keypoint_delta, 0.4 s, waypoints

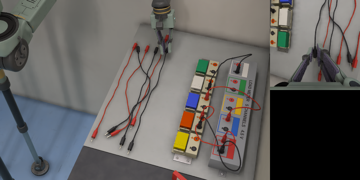R 113 1026 1062, 14 94 -30, -97 19 17, 12. Base. Camera 1084, -1 77 64, 100 1 0

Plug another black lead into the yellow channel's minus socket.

R476487513541447439552454423 B500500500
